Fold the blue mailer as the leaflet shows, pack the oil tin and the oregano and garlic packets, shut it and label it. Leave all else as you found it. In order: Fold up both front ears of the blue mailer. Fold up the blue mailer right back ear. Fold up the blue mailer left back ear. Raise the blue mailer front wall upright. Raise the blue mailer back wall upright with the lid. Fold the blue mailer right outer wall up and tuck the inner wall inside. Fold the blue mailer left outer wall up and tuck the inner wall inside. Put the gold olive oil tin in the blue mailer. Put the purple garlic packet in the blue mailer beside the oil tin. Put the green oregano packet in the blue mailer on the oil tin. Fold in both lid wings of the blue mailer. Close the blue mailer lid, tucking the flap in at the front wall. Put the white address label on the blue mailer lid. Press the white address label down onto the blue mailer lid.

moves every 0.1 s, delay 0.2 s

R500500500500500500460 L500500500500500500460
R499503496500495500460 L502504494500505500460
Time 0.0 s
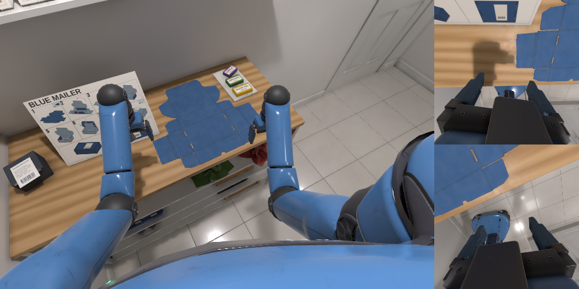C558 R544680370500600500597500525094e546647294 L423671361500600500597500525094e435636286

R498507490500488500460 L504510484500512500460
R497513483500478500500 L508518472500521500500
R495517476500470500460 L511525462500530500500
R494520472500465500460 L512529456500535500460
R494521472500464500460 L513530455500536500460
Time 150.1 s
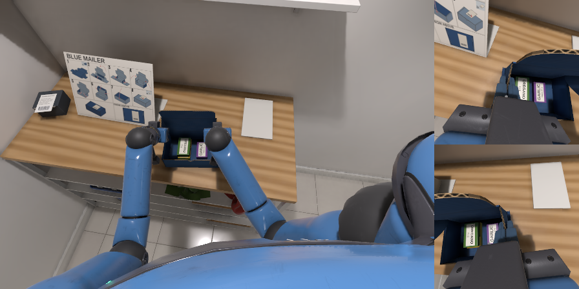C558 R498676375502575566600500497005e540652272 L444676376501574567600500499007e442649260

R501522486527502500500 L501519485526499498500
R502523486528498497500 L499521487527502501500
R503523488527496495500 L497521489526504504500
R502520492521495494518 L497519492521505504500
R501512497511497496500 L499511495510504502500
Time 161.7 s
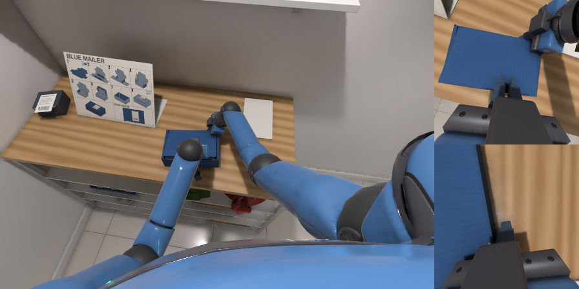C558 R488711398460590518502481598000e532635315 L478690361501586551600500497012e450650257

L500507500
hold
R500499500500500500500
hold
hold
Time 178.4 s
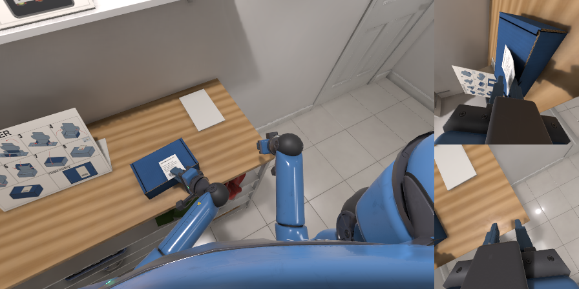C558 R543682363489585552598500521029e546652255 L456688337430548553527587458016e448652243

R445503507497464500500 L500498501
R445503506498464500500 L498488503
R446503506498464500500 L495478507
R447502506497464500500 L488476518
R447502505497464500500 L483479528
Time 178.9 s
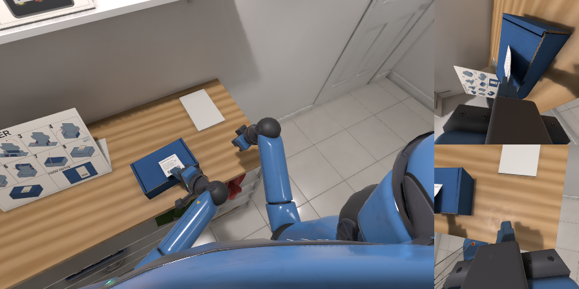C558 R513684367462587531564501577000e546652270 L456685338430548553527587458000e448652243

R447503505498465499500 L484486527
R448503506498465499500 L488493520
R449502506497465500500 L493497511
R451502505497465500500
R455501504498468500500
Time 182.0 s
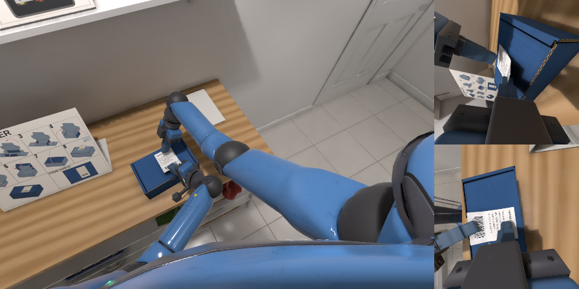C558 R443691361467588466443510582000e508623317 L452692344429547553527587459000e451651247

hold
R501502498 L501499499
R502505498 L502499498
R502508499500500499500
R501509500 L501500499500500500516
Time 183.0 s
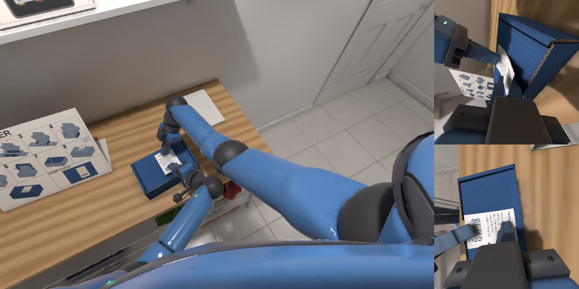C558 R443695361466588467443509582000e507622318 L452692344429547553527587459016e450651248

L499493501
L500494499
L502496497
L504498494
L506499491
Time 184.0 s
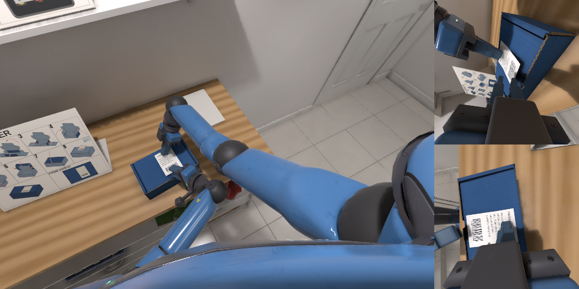C558 R443695361466588466443509582000e507622317 L455688339429547553527587458016e449652244

R516498475 L482490472
R514506479 L471489468500501500500
R506511489 L465490467500502500500
R501509497 L462491469500503500500
R499503500 L461492471500504500500
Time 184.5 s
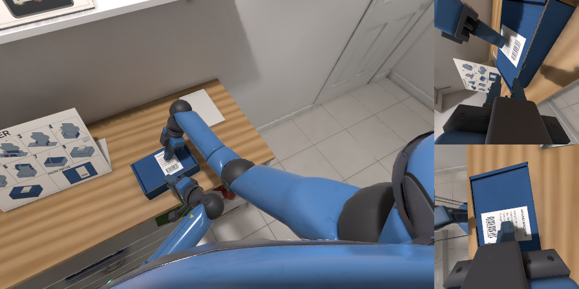C558 R448693353466588467443509582000e513633308 L450684325430548553527587458032e440653232

R500494500 L461493472500504500500
R501486498 L462493472500504501500
R509487486 L470494476500503501500
R517495474 L480495482
R515505478 L490497490501501500500
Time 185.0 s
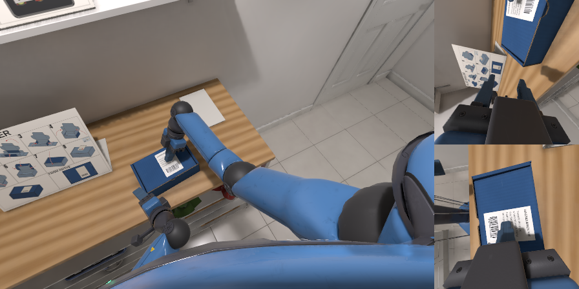C558 R449692352467588466443510582000e515634306 L430680309434548558524586456050e425647207

R507511491
R501513499 L500500501
R499511502
R499506501
hold
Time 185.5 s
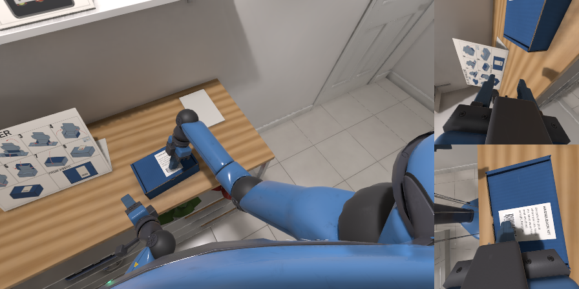C558 R453694345466588467443509582000e519640300 L424678304436547560523587456050e422643200

hold
hold
hold
hold
hold
L499500501
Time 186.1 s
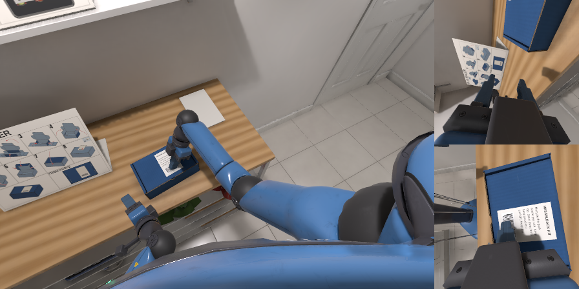C558 R453695345466588467443509582000e519640300 L424679304436547560523587456050e422643200

hold
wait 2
R498504497
R496504496
R496504496
hold
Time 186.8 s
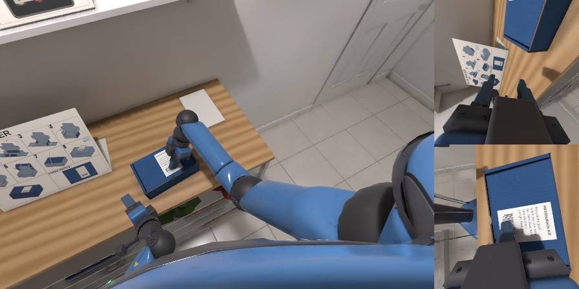C558 R453695345466588467443509582000e519640300 L423679304436547560523587456050e422643200

hold
R500497499
R502489500500500500540
R507477506500500500540 L499500500
R514470513500500500540
R523473526500500500540
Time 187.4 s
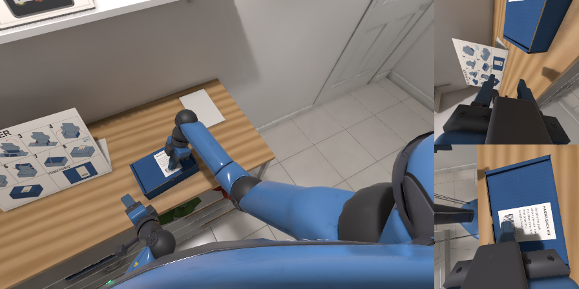C558 R453693344467588467443509582000e520640299 L424679304436548560523587456050e423643200

R531481537500500500540
R534485543500500500534
R532488542
R525490534
R518493522
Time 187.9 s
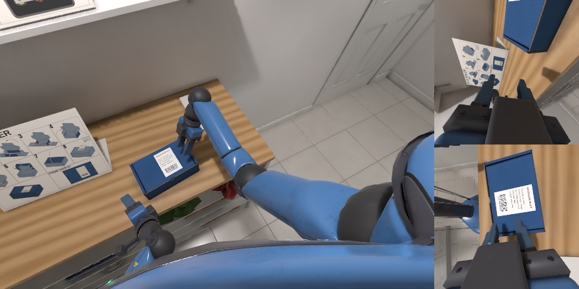C558 R466681360466588467443509582045e522636308 L423679304436547560523587456050e423643200

R509496511
hold
R500500499
hold
hold
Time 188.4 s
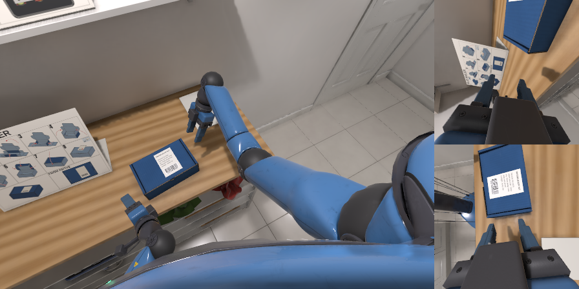C558 R474677370467588467443509582050e524631316 L423679304436548560523587456050e423643200

hold
hold
hold
hold
hold
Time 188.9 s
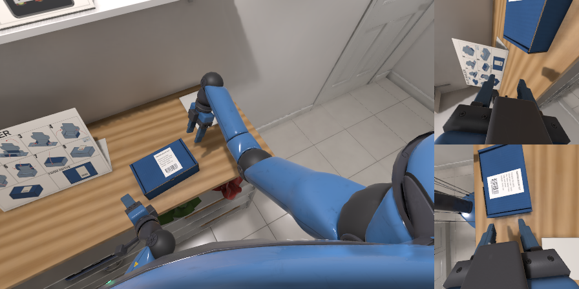C558 R474678370467588467443509582050e524631316 L423679304436548560523587456050e423643199

hold
hold
hold
hold
hold
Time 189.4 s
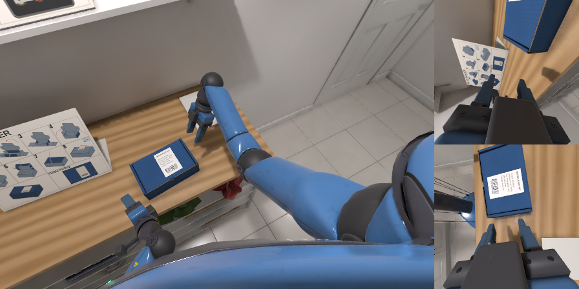C558 R474677370467588467443509582050e524631316 L423679304436548560523587456050e423643200

done
